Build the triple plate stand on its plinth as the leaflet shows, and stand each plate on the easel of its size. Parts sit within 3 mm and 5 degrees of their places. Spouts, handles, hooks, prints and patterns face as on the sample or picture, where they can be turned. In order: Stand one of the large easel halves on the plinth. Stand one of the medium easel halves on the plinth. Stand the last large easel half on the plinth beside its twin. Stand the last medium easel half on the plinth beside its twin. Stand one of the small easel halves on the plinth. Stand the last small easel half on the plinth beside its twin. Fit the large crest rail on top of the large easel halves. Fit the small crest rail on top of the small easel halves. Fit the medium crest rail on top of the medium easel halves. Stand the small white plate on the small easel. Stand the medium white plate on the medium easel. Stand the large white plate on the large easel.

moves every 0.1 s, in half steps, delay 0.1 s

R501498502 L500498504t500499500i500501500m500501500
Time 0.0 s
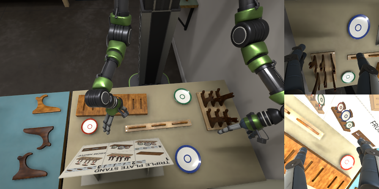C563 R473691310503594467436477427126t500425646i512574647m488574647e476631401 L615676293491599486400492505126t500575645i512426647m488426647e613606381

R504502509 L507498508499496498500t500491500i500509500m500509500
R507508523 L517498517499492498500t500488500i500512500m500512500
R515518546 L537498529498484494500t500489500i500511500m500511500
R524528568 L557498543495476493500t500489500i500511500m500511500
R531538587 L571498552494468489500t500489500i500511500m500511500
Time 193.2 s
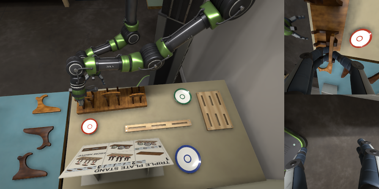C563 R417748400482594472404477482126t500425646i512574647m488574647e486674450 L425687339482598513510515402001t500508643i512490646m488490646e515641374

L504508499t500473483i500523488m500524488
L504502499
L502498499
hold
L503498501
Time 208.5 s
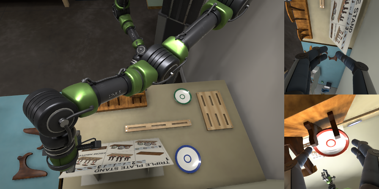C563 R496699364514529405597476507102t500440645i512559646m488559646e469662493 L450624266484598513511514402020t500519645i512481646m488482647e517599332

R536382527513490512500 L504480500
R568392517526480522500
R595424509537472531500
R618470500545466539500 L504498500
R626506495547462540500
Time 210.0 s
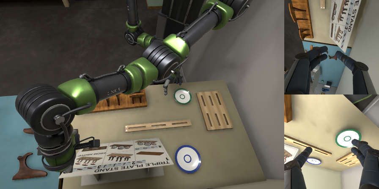C563 R551696365517593466573511567102t500440645i512559646m488559646e492674449 L451620266484598513511515402020t500519645i512481646m488482647e516596331

R602540491537450531500
R593538492534454528500
R574534493527464522500
R554526496521474516500
R532518499
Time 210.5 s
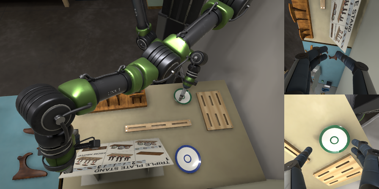C563 R570705364503600495545503589102t500440645i512559646m488559646e511670434 L451620266484598513511515402020t500519645i512481646m488482647e516596331

hold
hold
hold
hold
hold
hold
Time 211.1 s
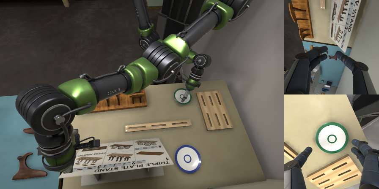C563 R574707363499600500540500592102t500440645i512559646m488559646e515668432 L451620266484598513511515402020t500519645i512481646m488482647e516596331

hold
R497500503
hold
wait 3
Rt500491500i500509500m500509500
Rt500488501i500511501m500511501
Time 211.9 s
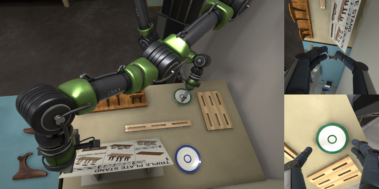C563 R574707363499600500540500592103t500439646i512559646m488559646e515668432 L451620266484598513511515402020t500519645i512481646m488482647e516596331

Rt500489501i500511501m500511501
Rt500493500i500508500m500508500
hold
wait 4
R499516503500498500500
R500536504
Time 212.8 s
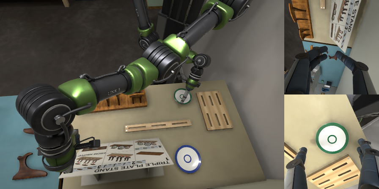C563 R574707363499600500540500592126t500425646i512575647m488574646e515668432 L451620266484598513511515402020t500519645i512481646m488482647e516596331

R498558505
R498568505
R498564505
R500552504
R501534502
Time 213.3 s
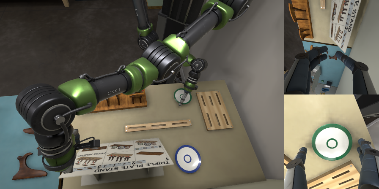C563 R573717364499600501539500592126t500425646i512575647m488574646e513669433 L451620266484598513511515402020t500519645i512481646m488482647e516596331

hold
hold
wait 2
Rt500505500i500494500m500495500
hold
Rm500495500
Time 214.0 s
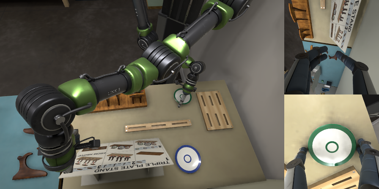C563 R573722364499600500539500592126t500426646i512573647m488573647e513669433 L451620266484598513511515402020t500519645i512481646m488482647e516596331

Rt500504500i500496500m500495500
Rt500504500i500496500m500495500
Rt500504500i500496500m500496500
Rt500504500i500496500m500496500
Rt500501500i500501500m500499500
Rt500505502i500497501m500496501
Rt500511503i500492502m500492502
Rt500515503i500488502m500488502
hold
R501488502m500488502
R501472502
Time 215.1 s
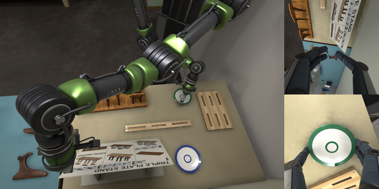C563 R573722364499600500539500592112t500435646i512564647m488564647e513669433 L451620266484598513511515402020t500519645i512481646m488482647e516596331

R496440501499500498500
R492406501499502496500
R477378500498506494500
R454362498498510490500
R428360497497516486500
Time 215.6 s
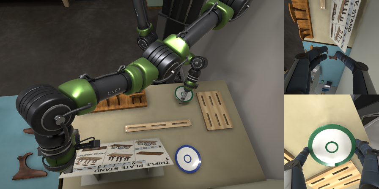C563 R572709364501600500540500592112t500435646i512564647m488564647e513669433 L451620266484598513511515402020t500519645i512481646m488482647e516596331

R404370494497522480500
R381386492495528476500
R365404489496532472500
R352422488495534470500
R344438489494536468500
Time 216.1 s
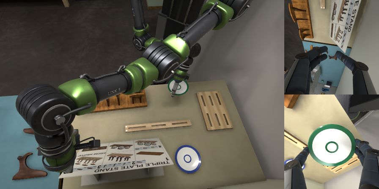C563 R554685362515599496553495585112t500435646i512564647m488564647e505671435 L451620266484598513511515402020t500519645i512481646m488482647e516596331

R339450488492538469500
R337458489492538469500
R337464489490540468500
R337466489488540468500
R337468489483542468500
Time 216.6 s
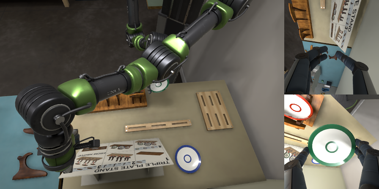C563 R522674358535592485571484569112t500435646i512564647m488564647e492674442 L451620266484598513511515402020t500519645i512481646m488482647e516596331

R337468489482544468500
R337468489478546470500
R337470489476548471500
R338470491472548472500
R340472490468550473500
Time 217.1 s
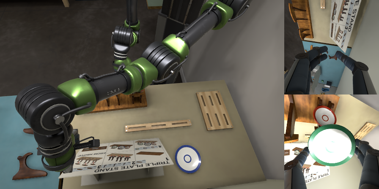C563 R490668355547580462583474548112t500435646i512564647m488564647e489674450 L450620266484598513511515402020t500519645i512481646m488482647e516596331

R341474492467552474500
R341476492463556476500
R339484493460558474500
R341496492458558475500
R345522493461556476500
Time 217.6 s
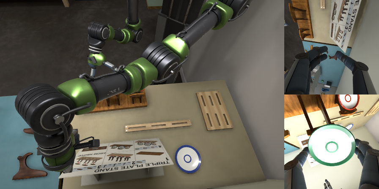C563 R457662352541558430591465524112t500435646i512563647m488564647e490674454 L450620266484598513511515402020t500519645i512481646m488482647e516596331

R353552492462554480500
R373586493468546482500
R402618495473538487500
R434634500481528490500
R462636502489518494500
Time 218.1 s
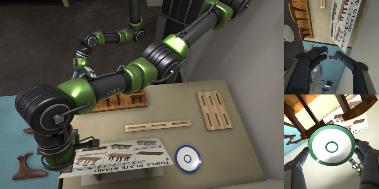C563 R428672350520533408589455503112t500434646i512563647m488564647e494674456 L450620266484598513511515402020t500519645i512481646m488482647e516596331

R482620505
R494594507
R499562509
hold
hold
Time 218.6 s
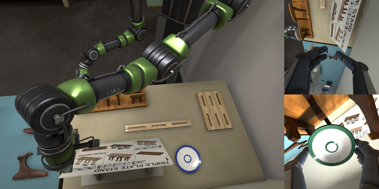C563 R423694350514528405588452499112t500434646i512563647m488564647e497673459 L450620266484598513511515402020t500519645i512481646m488482647e516596331

hold
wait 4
R504496500
hold
hold
hold
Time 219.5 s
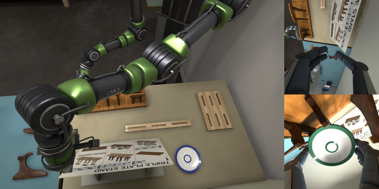C563 R423696351514528405588452498112t500434646i512563647m488564647e498673459 L450620266484598513511515402020t500519645i512481646m488482647e516596331

hold
R502508499498502501500
R503516497
R503522497
R503518497
hold
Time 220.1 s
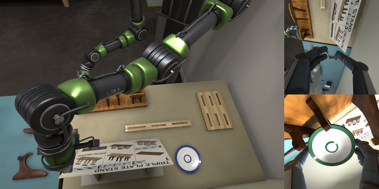C563 R423698350513527405588452498112t500434646i512563647m488564647e498673459 L450620266484598513511515402020t500519645i512481646m488482647e516596331

hold
hold
R504500499
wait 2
Rt500507501i500495501m500494501
Rt500501500i500500501m500500501
Rt500499500i500502500m500502500
Rt500499501
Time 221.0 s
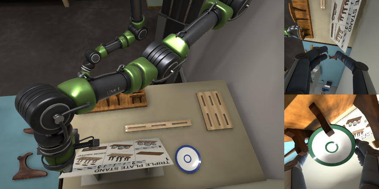C563 R423700350513527405588452498113t500434646i512564647m488564647e498673459 L450620266484598513511515402020t500519645i512481646m488482647e516596331

hold
hold
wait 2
Rt500499500i500502500m500502500
Rt500498500
hold
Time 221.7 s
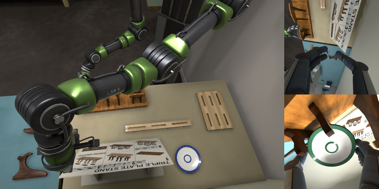C563 R423700350513527405588452498118t500431646i512567647m488567647e498673459 L450620266484598513511515402020t500519645i512481646m488482647e516596331

Rt500499500i500501500m500502500
Ri500501500
Rt500501500
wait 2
Rt500498500i500503500m500502500 L521502498t500509500i500492500m500492500
Rt500497500 L541508495500502500500t500517500i500483500m500483500
L575522489498504501500t500524500i500476500m500476500
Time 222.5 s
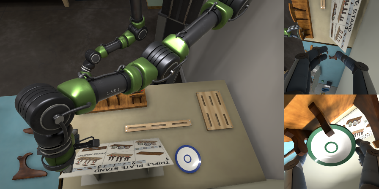C563 R423700350513527405588452498123t500430646i512569647m488570647e498673459 L451620266484598513511515402023t500521645i512480646m488480647e516596331

R501498504 L601534483t500526500i500473500m500473500
R500494517 L626548478496506501500t500527500i500472500m500472500
R496490536 L640556474496506501500t500525500i500472500m500474500
R485484555 L647560476496506500500t500524500i500479500m500476499
R466482569 L650562479i500486500m500484499
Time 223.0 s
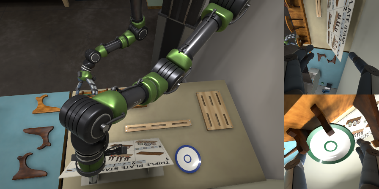C563 R423699352513528405588452498126t500427646i512572647m488571646e499673460 L469627262483598511507513401100t500559646i512441648m488442648e526615329

R436486580 L649562482497500499500t500509499i500492499
R407490587 L649564486497498497500
R384494589 L649564492496492495500
R373494589 L647564499498488494500
R369496588 L648562506497482493500
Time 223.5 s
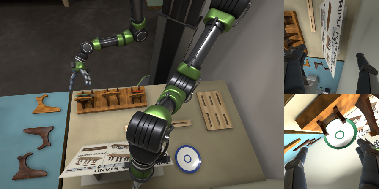C563 R412697365513527405588452498126t500427646i512572647m488571646e497674455 L496639258484598509507510401126t500575646i512426647m488426647e543635330

R366496587 L647562510497478493500
R366498585 L649560516496472491500
R366498585 L649560520498468488500
R365498584 L647562525499464487500
R367498583 L644568529499462485500
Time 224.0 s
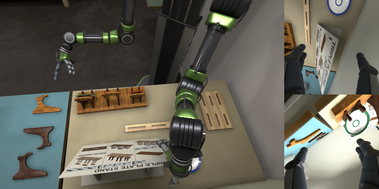C563 R383697384513527405588452499126t500427646i512572647m488571646e477673450 L529653260488599504524507403126t500575645i512426647m488426647e558650337

R374498578 L638578531499460487500
R386498571 L629590530498462488500
R411498558 L615606527498466490500
R435498542 L601620524498472490500
R464498524 L582634520499476492500
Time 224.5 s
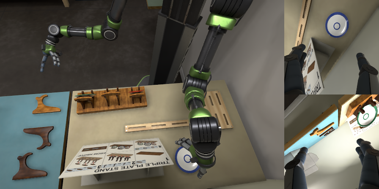C563 R358697399513527405588452499126t500427646i512572647m488571646e453667452 L555669265495600501548503413126t500575645i512426647m488426647e570661349

L568642515499482492500
L547642510498486494500
R501498502 L533634507
L517608504
L510580503500498500500
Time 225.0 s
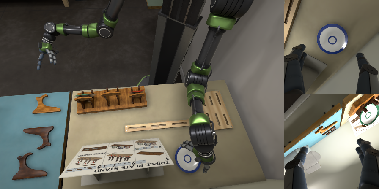C563 R353697402513527405588452498126t500427646i512572647m488571646e448665453 L568697268500600500559500419126t500575645i512426647m488426647e576668362

L503546503
L503522501
hold
hold
hold
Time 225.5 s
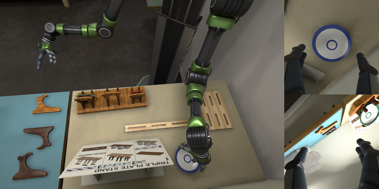C563 R353697402513527405588452498126t500427646i512572647m488571646e448665453 L569707268500600500560500420126t500575645i512426647m488426647e577669365

hold
hold
hold
L502500499
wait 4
Lt500504498i500495498m500495498
Lt500514492i500486492m500486492
Lt500522486i500477486m500477486
Lt500523484i500477484m500477484
Li500484488m500484488
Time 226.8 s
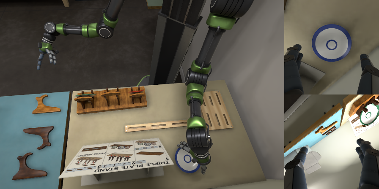C563 R353697402513527405588452498126t500427646i512572647m488571646e448665453 L569707268500600500560500420126t500588639i512414640m488414640e577669365

hold
hold
Lt500501499
Lt500496503i500505503m500505503
L503508501t500487509i500513509m500513509
L503520501t500488508i500513508m500513508
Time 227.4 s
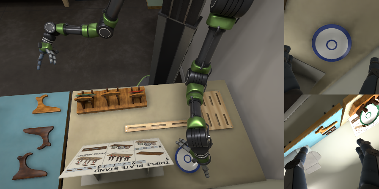C563 R353697402513527405588452498126t500427646i512572647m488571646e448665453 L569707268500600500560500420126t500601629i512402632m488402632e577669365

L503538501t500491506i500504502m500504502
L503552501t500494503i500502501m500502501
L504560500i500503502m500503502
L504560500498500501500t500494503i500507504m500507504
L503552501t500499501i500502501m500502501
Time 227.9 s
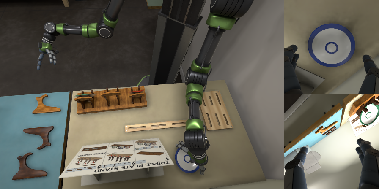C563 R353697402513527405588452498126t500427646i512572647m488571646e448665453 L569714268500600500560500420126t500588637i512412638m488411637e577669366

L503540501t500494503i500504502m500504502
Lt500502499i500499500m500499500
L503510501t500498501i500504502m500504502
Lt500504498i500498499m500498499
hold
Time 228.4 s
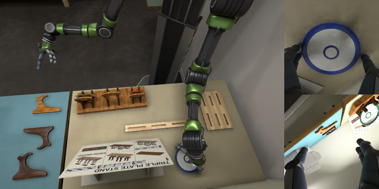C563 R353697402513527405588452498126t500427646i512572647m488571646e448665453 L570722268500600500560500420126t500585639i512417640m488416640e578669367

hold
Lt500498501i500503502m500503502
Lt500497503i500504503m500504503
Lt500497502m500504503
Lt500497503i500504503m500504503
Lt500495503i500505503m500505503
Lt500495503i500505503m500505503
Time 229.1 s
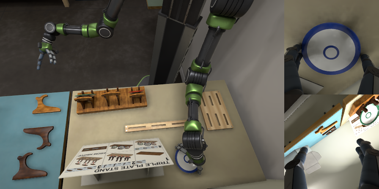C563 R353697402513527405588452498126t500427646i512572647m488571646e448665453 L570722268500600500560500420126t500584640i512418642m488418642e578670367

Lt500493504i500506503m500506503
Li500505503m500505503
Lt500497501i500503501m500503501
Lt500492502i500506502m500506502
Lt500487504i500511503m500510503
Lt500486505i500511504m500511504
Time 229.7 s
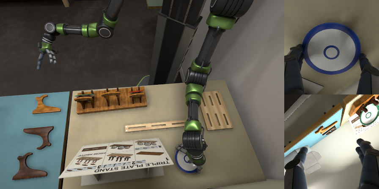C563 R353697402513527405588452498126t500427646i512572647m488571646e448665453 L570722268500600500560500420126t500579643i512423645m488423645e578669367

L501498502t500483507i500515506m500515506
L501482502
L501462504m500514505
L498428507497502499500
L493396515497504497500
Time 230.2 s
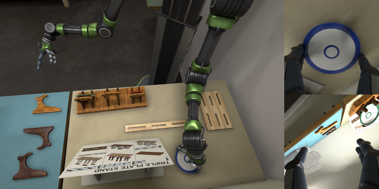C563 R353697402513527405588452498126t500427646i512572647m488571646e448665453 L569721268500600500560500420126t500578644i512424646m488424646e578670367

L482372532491508493500
L471364554486512490500t500488504i500511503m500510503
L458372576477516485500t500494501i500505500m500505500
L449384590474520482500t500508496i500493496m500494497
L459420573479516484500t500508495i500493496m500495496
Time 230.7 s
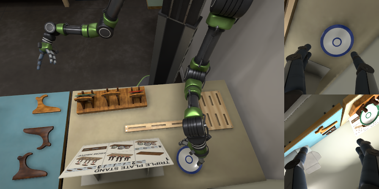C563 R353697402513527405588452498126t500427646i512572647m488571646e448665453 L566700273504600494556493418106t500561650i512438651m488438650e577671372

L477456545488510492500t500506496i500496497m500497497
Lt500500498i500501498
Lt500496499i500503499m500504499
Lt500495500i500504500m500505500
Lt500495500i500505500m500505500
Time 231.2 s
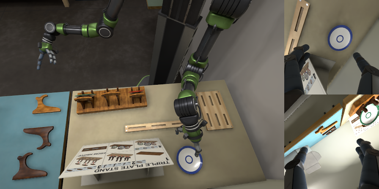C563 R353697402513527405588452498126t500427646i512572647m488571646e448665453 L560687284510598482548479415114t500567646i512435647m488435647e577673380

Lt500495500i500506500m500505500
Lt500495500i500505500m500505500
Lt500495500i500505500m500505500
Lt500495500i500506500m500505500
Lt500495500m500505500
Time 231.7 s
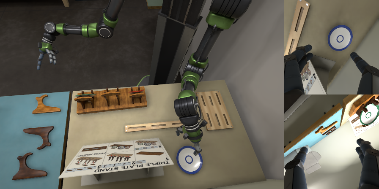C563 R353697402513527405588452498126t500427646i512572647m488571646e448665453 L560687284510598482548479415098t500558645i512443646m488444646e577673380

Lt500495500i500506500m500505500
Lt500495500i500506500m500506500
Lt500495500i500506500m500505500
Lt500495500i500506500m500505500
Lt500495500i500506500m500505500
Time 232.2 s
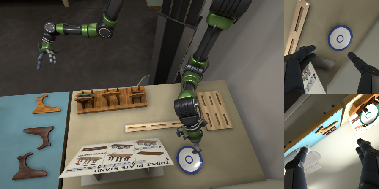C563 R353697402513527405588452498126t500427646i512572647m488571646e448665453 L560687284510598482548480415082t500551645i512451646m488452646e577673380

Lt500495500i500505500m500505500
Lt500495500i500505500m500505500
Lt500495500i500505500m500505500
Lt500495500i500505500m500505500
Lt500495500i500505500m500505500
